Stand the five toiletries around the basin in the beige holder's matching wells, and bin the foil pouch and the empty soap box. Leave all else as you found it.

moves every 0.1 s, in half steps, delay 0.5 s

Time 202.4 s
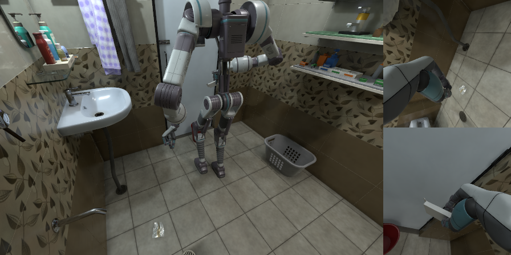C536 R561647655506597522480480596012t522541653i530576654m506572655e677573607 L460711464523586454597483517000t520453653i527437655m509446586e476579406

B489501506
hold
hold
hold
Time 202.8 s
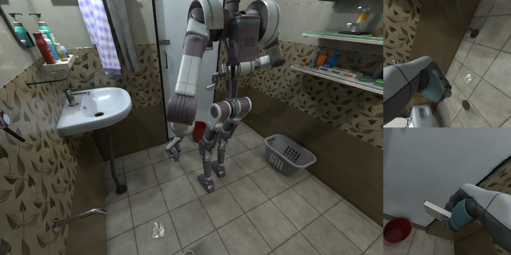C536 R557647633504597522472479594012t522541653i530576654m506572655e676573596 L472711434527586456595483525000t520453653i527437655m509446586e491579380

hold
hold
hold
Rt499505498
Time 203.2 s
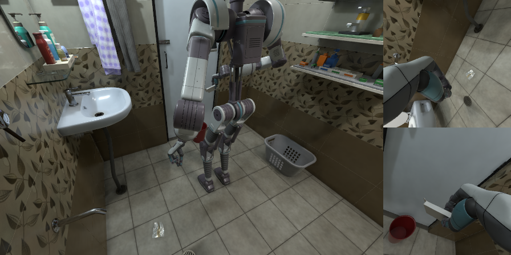C536 R556647629503597522471480593012t522541653i530576654m506572655e676573595 L474711429527586457595483526000t520453653i527437655m509446586e494579377

hold
hold
hold
hold
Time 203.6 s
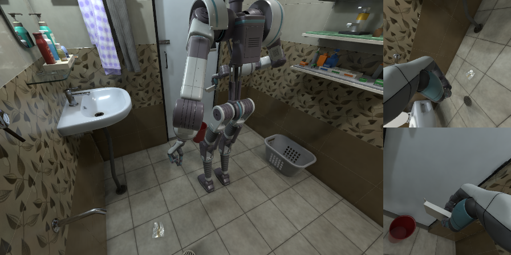C536 R556647629503597522471480593012t522541653i530576654m506572655e676573595 L474711429528586456595483526000t520453653i527437655m509446586e494579377

hold
R500502500 L500502500
R501510498e501516492 L502506496e515504500
R502520496498500499500e505532485 L503510493498500499500e530508502
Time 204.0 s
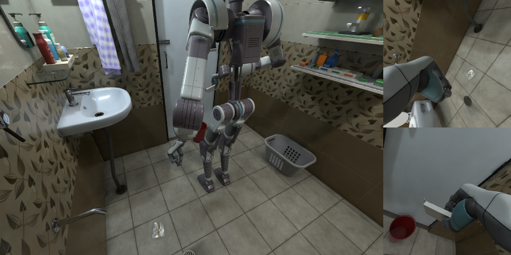C536 R556647629503598522471480594012t522541653i530576654m506572655e676573595 L474711429528586456595483526000t520453653i527437655m509446586e494579377

R503528493e506542483 L506516492e535512505
R502526496e505546485 L503524497e532518508
R501534498500500500500e504554486 L502532496500500500500e528522511
R500540500e504560486 L501538498e527528512
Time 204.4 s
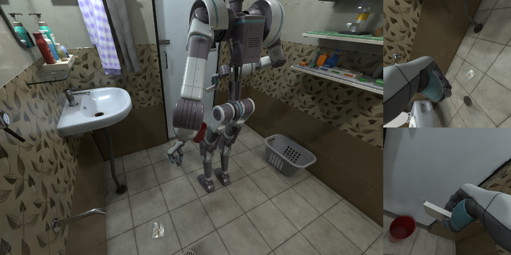C536 R556648629503597522471480594012t522541653i530576654m506572655e676574594 L474712429528586456595483526000t520453653i527437655m509446586e495580377

R499542502e503564484 L500542500e531534514
R500546500e502566481 L499548502e532540517
R500550500e502566481 L500550500e530544516
R499546502e502562486 L499546502e525542513
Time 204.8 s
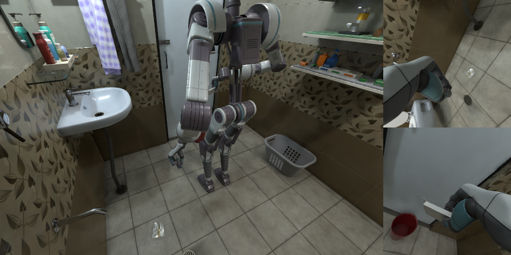C536 R557655628504598520471482594012t522541653i530576654m506572655e677584590 L476717427529585455595482527000t520453653i527437655m509446586e502583379

R499542502e501558487 L498544504e521540512
R499538502e501556487 L498542504e519540511
R499538502e501556487 L499540502e518538508
R499540502e500556489 L499540502e516538507
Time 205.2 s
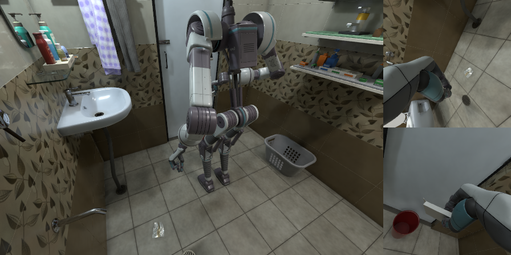C536 R557666628504598520471482594012t522541653i530576654m506572655e677598587 L476727426529585455595482527000t520453653i527437655m509446586e508592382

R500540500e500554489 L499542502e516540507
R499540502e499554487 L499544502e517542510
R499538502e499552487 L498540504e516540509
R499536502e500548489 L499538502e515536507
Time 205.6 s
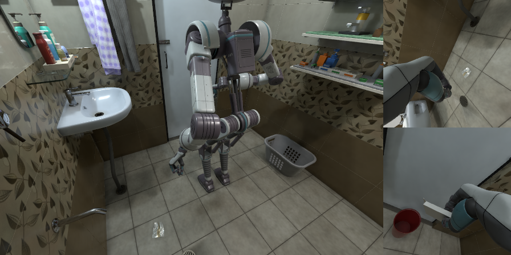C536 R556675628504598520471482594012t522541653i530576654m506572655e678611584 L475737427529585455595482527000t520453653i527437655m509446586e512600384

R500538500502500501500e499548487 L500542500e516538507
R500540500e499550487 L500542500e516540509
R500542500e498552486 L499542502e516540509
R499542502e498550486 L499542502e516540509
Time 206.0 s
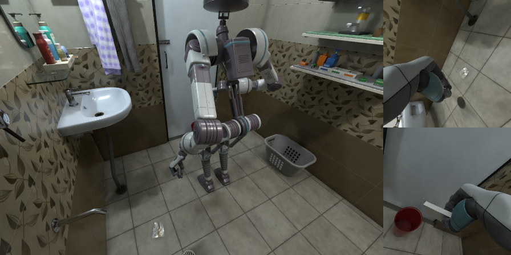C536 R556684628504598520471482594012t522541653i530576654m506572655e678622582 L475746427529585455595482527000t520453653i527437655m509446586e516609386

R499540502e498548486 L499540502e516538509
R499538502e499546488 L497538501e514536508
R500538500e499546488 L499538502e514536508
R500538500e499546487 L502540501502500501500e514538508
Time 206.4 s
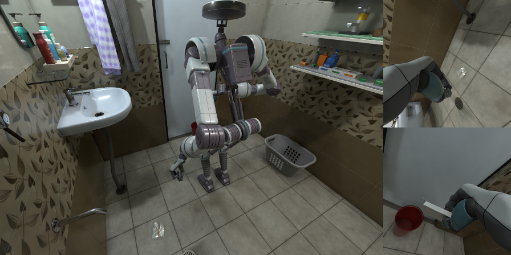C536 R556692628504598521471481594012t522541653i530576654m506572655e678633579 L475755428529585455595482527000t520453653i527437655m509446586e519618388

R500542500e498548484 L499544502e516540509
R500542500e498548486 L499542502e515540511
R499542502e497548483 L499542502e515542511
R499542502e497546483 L500542500e515538511
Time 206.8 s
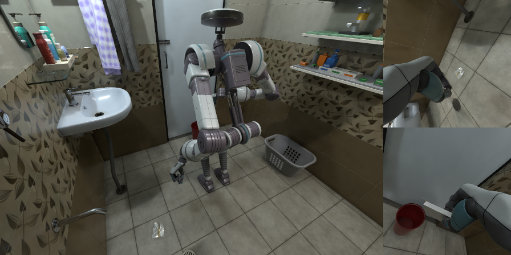C536 R556701629504598521471481594012t522541653i530576654m506572655e677643576 L475764428528585455595482527000t520453653i527437655m509446586e522627390

R500540500e498544486 L500540500e513538510
R500536500e499544488 L500538500e513536510
R500540500e498546486 L500540500e515538511
R500542500e497548483 L500542500i500496500e514540513
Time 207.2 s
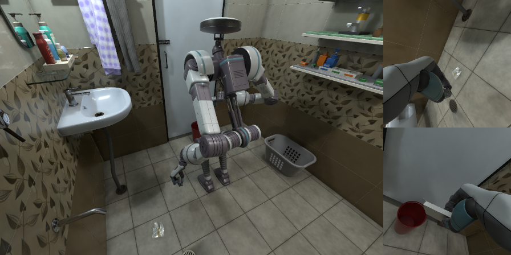C536 R556710629504598521471481594012t522541653i530576654m506572655e677654573 L475773428528585456595482527000t520453653i527437655m509446586e525635392

R500542500e497550483 L500542500e514540513
R500540500e497550483 L500540500e515538511
R499542502e495550482 L500542500e516540514
R500540500502500501500e495548482 L500540500e516540514
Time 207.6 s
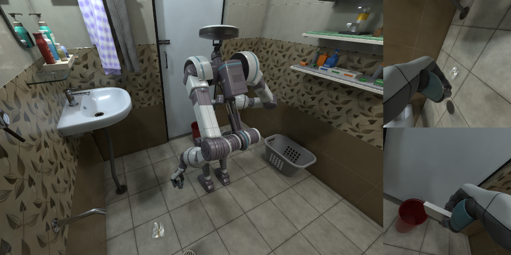C536 R556719629504598521471481594012t522541653i530576654m506572655e676663570 L475782428528585456595482526000t520453653i527437655m509446586e528644395

R500542500e496552480 L499542502e515542516
R500544500e495554478 L499544502e517542516
R500544500e493554477 L500544500e519542517
R499542502e491554476 L500544500e520542518
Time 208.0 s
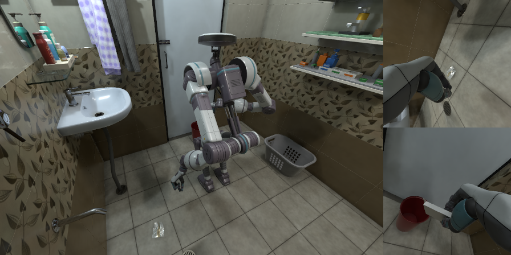C536 R556728629504598521471481594012t522541653i530576654m506572655e676674566 L475791428528585456595482527000t520453653i527437655m509446586e531652397

R499540502e490556474 L499542502e521542521
R500536500e491556472 L501538503e524538520
R500530500e492554474 L499530502e523534517
R499524502e489546475 L499524502e523528517
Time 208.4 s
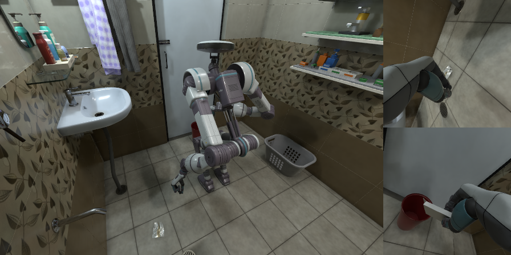C536 R556737629503598521471481594012t522541653i530576654m506572655e675685562 L475800428528585456595482526000t520453653i527437655m509446586e534661401

R499516502503500499500e487534470 L499518502e525522518
R500510500e486524467 L499512502501500503500e525516518
Re488516473 Le520510514
R500502500
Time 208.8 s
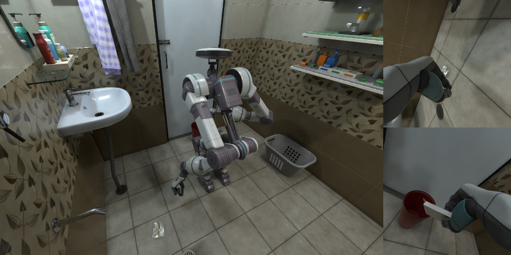C536 R556745629503598521471481594012t522541653i530576654m506572655e673697556 L474808429528585456595482527000t520453653i527437655m509446586e539670405

L500502500
Rt500505500m500496498
hold
hold
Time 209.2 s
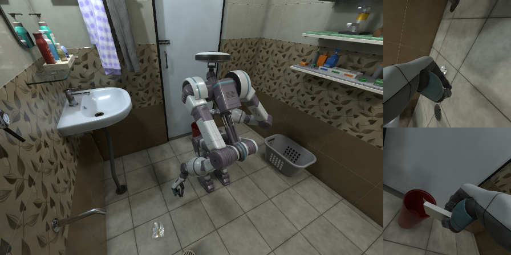C536 R556747629503597522471480593012t522541653i530576654m506572655e670703550 L474811429528586456595483526000t520453653i527437655m509446586e544674408

hold
hold
hold
hold
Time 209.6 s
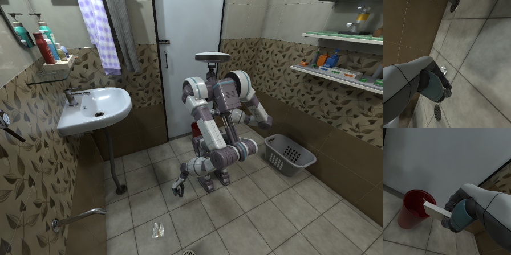C536 R556747629503597522471480593012t522540654i530576654m506571655e670703550 L474811429527586456595483526000t520453653i527437655m509446586e544674409

hold
hold
hold
hold
hold
Li499497500
hold
Li500497500
Li500497500
hold
Li500497500
Li500497500
Li500497500
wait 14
Li500496500
hold
hold
hold
Li500497500
Rt501506498i500498500 Li500497500
hold
hold
hold
hold
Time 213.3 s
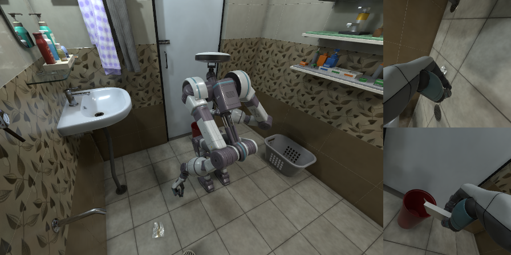C536 R556747629504597522471480593012t522540654i530576654m505571655e670703550 L474811429527586456595483526000t520453653i527437655m509446586e544674409

hold
hold
hold
hold
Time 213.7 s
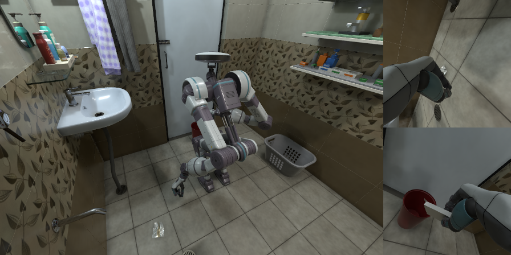C536 R556747629504597522471480593012t523541653i530576655m505571655e670703550 L474811429527586456595483526000t520453653i527437655m509446586e544674409

hold
hold
Rt499505499
hold
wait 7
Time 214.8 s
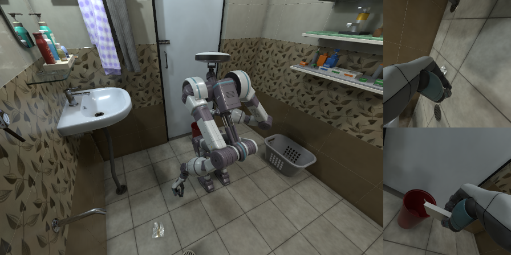C536 R556747629504597522471480593012t522541653i530576655m505571655e670703550 L474811429527586456595483526000t520453653i527437655m509446586e544674409

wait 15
R498500504498500499500 L499500497
R487506514494498493500 L490504489502500501500t501501499i500493501m500500501e477492483
R473510530490494484500 L479510478505502504500t500513501i498482503m500500503e448484465
R462514544482492477500 L470516464506504505500t500524500i497471502m500500506e426478455
R456518555477490472500 L463518455508504506500t500524500i495467501m500500506e412472452
R450518557478490470500 L458520448508502506500i496479498e404472455
R450518557478490470500 L456522447510502507500t501505500i498493498m500500501e405474462
R448520556478488470500 L454522446510504507500i500501498e436480476
R448524556478488470500t498505498i500497499m501497499 L454520446509504509500t501499500i500503499e467492490
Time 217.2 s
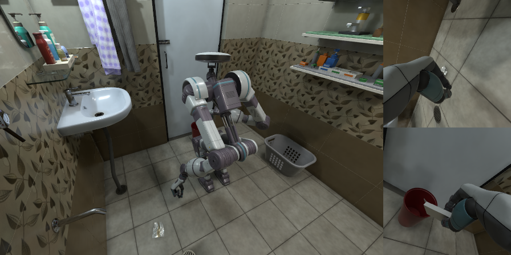C536 R552749633511598517467487593012t522541653i530576655m505571655e661710561 L471813426525587458596485525002t520460653i527430657m509446588e535671403

R450540557477490472500 L456520447509502509500
R454560554477490472500 L454522446511504509500t500499500
R463582543484492477500 L454522446509504509500
R472600529489494486500 L457522445509504509500i499501500
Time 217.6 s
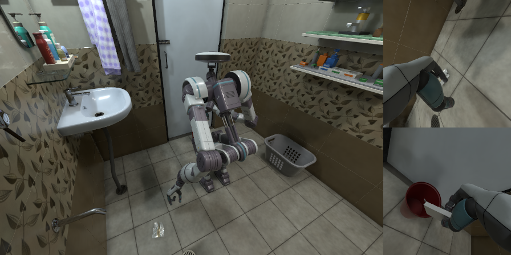C536 R543753645532595503459511591012t522541653i530576655m505571655e640718582 L462818415520591463597488522033t520479653i522404656m509446593e516666395

R485610513494496493500 L456522447509504509500e496518509
R495612506 L456522447509504509500t501499501e499524513
R500614500 L455528449509502509500e502538521
R501614498t500505499 L460532451507502508500
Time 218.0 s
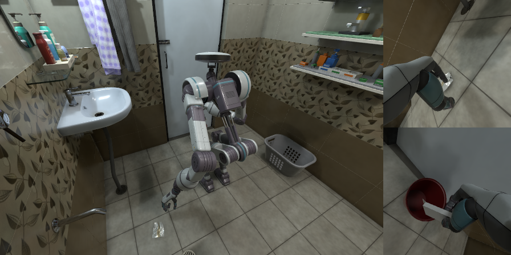C536 R533763656552585491457535583012t521541653i530575654m506572655e619720596 L452823403513594469598492518031t521478653i522406655m509446593e514667395

R503606499 L462536457504502506500t500499500
R502600496e486508487 L469538462503502503500
R502586496 L476536471
R501574498 L479532478501500503500
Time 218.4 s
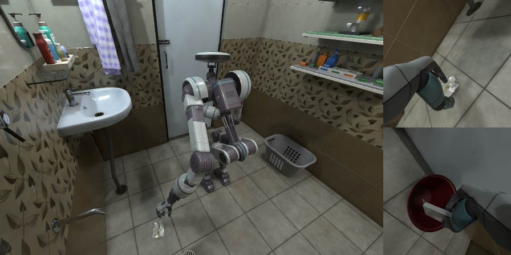C536 R530787659558581488458542581012t521541653i530575654m506572655e612723594 L441828392507597475599497515030t521477653i521407655m509446593e513673397

R501562498 L483528484
R501550498 L490524489
R500528500 L494512495
L499504497
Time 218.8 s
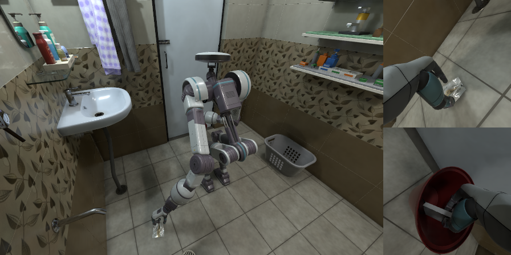C536 R530809659558581489458541581012t521541653i530575654m506572655e608724591 L434836383504598479599499514029t521476654i521407655m509446593e513684405

hold
hold
hold
Rt501505499
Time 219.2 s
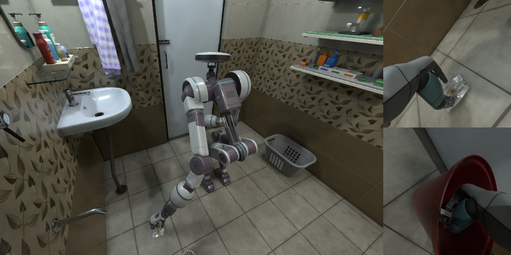C536 R530821659557581489458541581012t521541653i530575654m506572655e604725590 L430841380503598480599500514029t521476654i521407655m509446593e513692412

hold
hold
hold
hold
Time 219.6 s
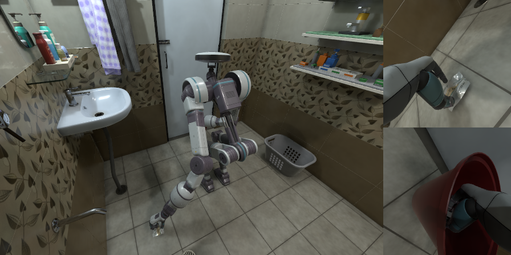C536 R530821659557582489457540581012t521541653i530575654m506572655e605725590 L430842380503598479599500514029t521476654i521407655m509446593e514693412

hold
hold
hold
hold
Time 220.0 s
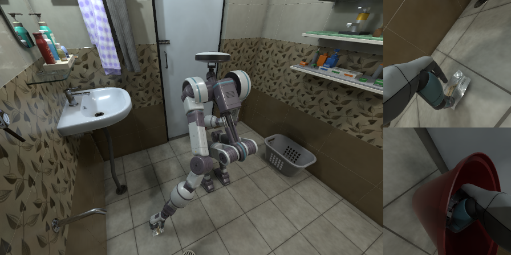C536 R530821659557582489457540581012t522541653i530575654m506572655e605725590 L430841380503598479599500514029t521476654i521407655m509446593e514693412

hold
hold
hold
hold
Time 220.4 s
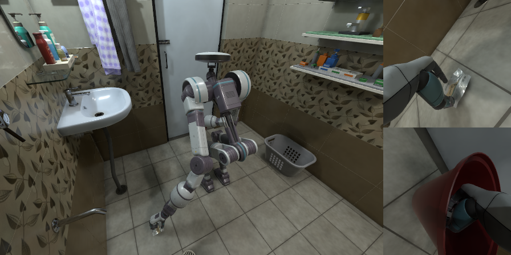C536 R530821659557582489457540581012t522541653i530575654m506572655e605725590 L430841380503598479599500514029t521476654i521407655m509446593e514693412

hold
hold
hold
hold
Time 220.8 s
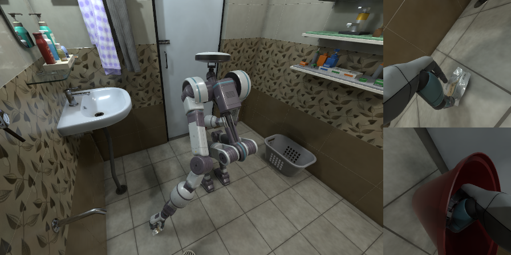C536 R530821659557582489457540581012t522541653i530575654m506572655e605725590 L430841380503598479599500514029t521476654i521407655m509446593e514693412

hold
hold
hold
hold
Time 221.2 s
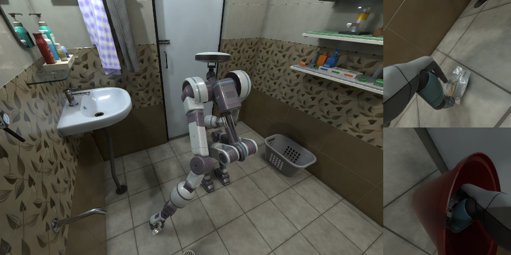C536 R530821659557582489457540581012t522541653i530575654m506572655e605725590 L430841380503598479599500514029t521476654i521407655m509446593e514693412

hold
hold
hold
hold
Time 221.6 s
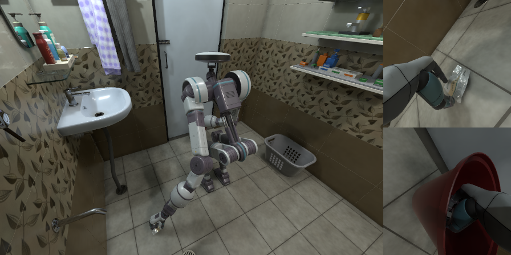C536 R530821659557582489457540581012t522541653i530575654m506572655e605725590 L430841380503598479599500514029t521476654i521407655m509446593e514693412

hold
hold
hold
hold
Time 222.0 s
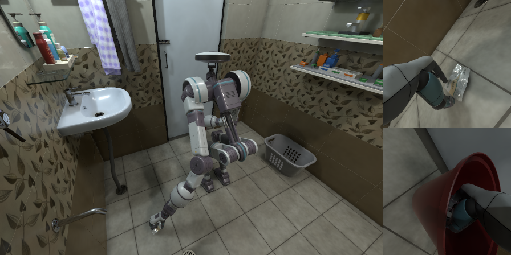C536 R530821659557582489457540581012t522541653i530575654m506572655e605725590 L430841380503598479599500514029t521476654i521407655m509446593e514693412

hold
hold
hold
hold
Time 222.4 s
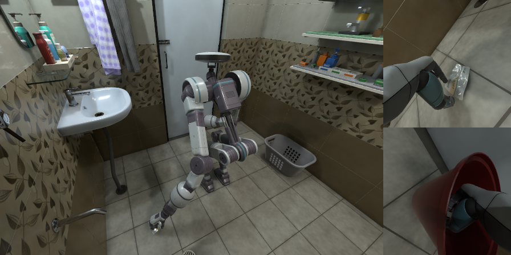C536 R530821659557582489457540581012t522541653i530575654m506572655e605725590 L430841380503598479599500514029t521476654i521407655m509446593e514693412

Rt501503499i500499500m500498499
Rt500501500i500499500m500499500
Rt500499500i500501500m500501500
hold
Rt500499500i500501500m500501500
Rt500499500i500502500m500502500
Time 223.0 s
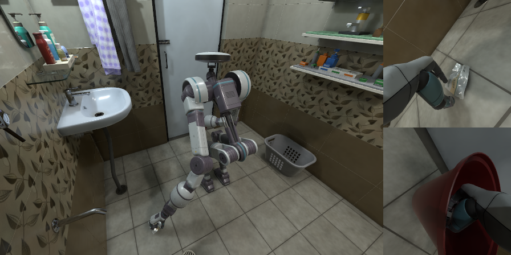C536 R530821659557582489457540581012t522541653i530576654m506572655e605725590 L430841380503598479599500514029t521476654i521407655m509446593e514693412

Rt500495500i500505500m500505500
Rt499492500i500508500m500511500
Rt499490500i500510500m500513500
Rm500510499
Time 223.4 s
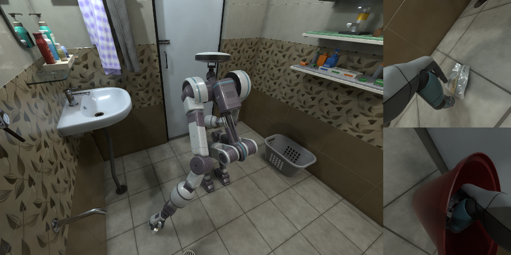C536 R530821659557582489457540581015t522539653i530577655m506573655e605725590 L430841380503598479599500514029t521476654i521407655m509446593e514693412

hold
hold
hold
hold
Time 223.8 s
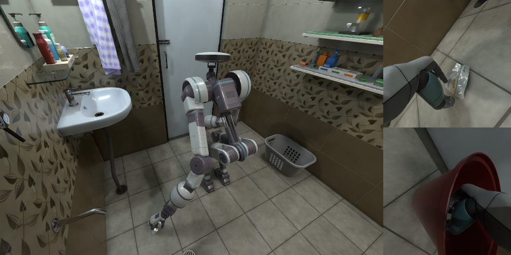C536 R530821659557582489457540581032t521532653i530585655m506583655e605725590 L430841380503598479599500514029t521476654i521407655m509446593e514693412

hold
hold
hold
hold
hold
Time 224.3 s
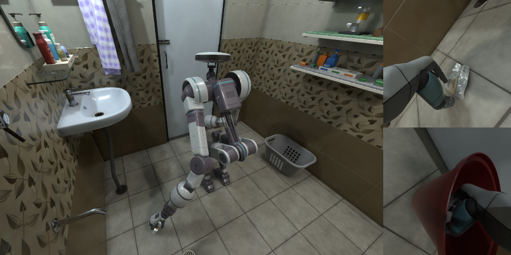C536 R530821659557582489457540581040t521528653i530589655m506588654e605725590 L430841380503598479599500514029t521476654i521407655m509446593e514693412

hold
R500488500
R500462500
R502434501
R502412501e532490512
R502398501e530488516
R500392500e523488517
R502394501
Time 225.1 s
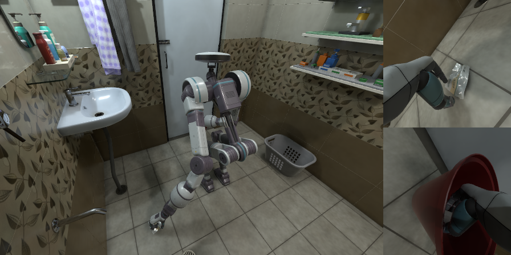C536 R530818658556582489457540581040t521528653i530589655m506588654e606725590 L430841380503598479599500514029t521476654i521407655m509446593e514693412

R506394501500502500500
R520396500501504503500
R539400500506506507500 L497500501500496500500
R561412501509508513500e581480491 L497502503500492500500
